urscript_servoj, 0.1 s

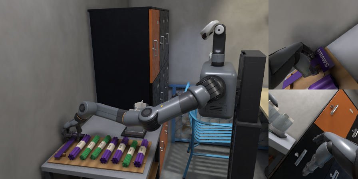R joints -20 102 -67 137 -89 -85 145, 292 -271 62, 78 1 -62, 62 0 78, 96, tips 17 -13 122, 29 106 123, 6 107 125, -18 107 121. L joints 55 37 -44 57 39 -55 34, 785 293 33, 3 3 -100, -99 -11 -3, 37, tips 17 -20 123, 26 -73 125, 6 -73 124, -13 -40 66. Torso joints 607. Base. Camera 74 1252 663, 32 -90 -30, -95 -32 -4
servoj([-0.3438, 1.7725, -1.1778, 2.3881, -1.5534, -1.4862, 2.5390]) # right
rq_move(0) # right
set_thumb([0.017, -0.013, 0.122]) # right
set_index([0.029, 0.106, 0.123]) # right
set_middle([0.006, 0.107, 0.125]) # right
set_ring([-0.018, 0.107, 0.121]) # right
servoj([0.9521, 0.6516, -0.7610, 0.9950, 0.6858, -0.9667, 0.5961]) # left
rq_move(156) # left
set_thumb([0.017, -0.020, 0.123]) # left
set_index([0.026, -0.073, 0.125]) # left
set_middle([0.006, -0.073, 0.124]) # left
set_ring([-0.013, -0.040, 0.066]) # left
set_torso([0.607])
set_base([0.000, 0.000, 0.0000])

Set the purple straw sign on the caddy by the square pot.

servoj([0.9516, 0.6523, -0.7609, 0.9962, 0.6856, -0.9669, 0.5964]) # left
rq_move(158) # left
set_thumb([0.016, -0.020, 0.123]) # left
set_index([0.026, -0.071, 0.125]) # left
set_middle([0.006, -0.072, 0.124]) # left
set_base([0.000, 0.000, 0.0002])
